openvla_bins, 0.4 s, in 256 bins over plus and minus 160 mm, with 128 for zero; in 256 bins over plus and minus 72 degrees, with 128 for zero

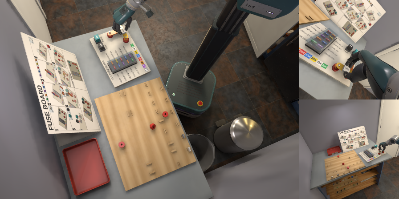R -134 -350 1131, -11 32 94, -86 45 -25, 18, tips 16 30 125, 24 63 125, 7 62 125, -10 43 56, -22 42 51. Base. Camera 1045, 8 -31 -95

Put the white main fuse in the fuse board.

128 129 131 128 129 130 8 128 128 128 128 128 128 128 128 128 128 128 128 128 128 128 128 128 128
